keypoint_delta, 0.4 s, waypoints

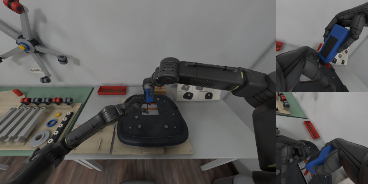R 52 331 361, 0 100 1, -42 -1 91, 37, tips 13 12 104, 18 62 105, 3 62 105, -10 62 102, -23 57 92. L 46 398 333, 94 35 1, 1 1 -100, 62, tips 13 11 103, 12 -91 103, 5 -37 63, -9 -34 56, -18 -33 50. Base. Head 0 42. Camera 1443, 0 67 74, 100 0 0

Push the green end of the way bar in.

R500499500493500515506500487t501524494i500487497m500493498r500497499l500500500 L447482520498506504499506495t500499500i500502501m500500500l500500500 B500500500
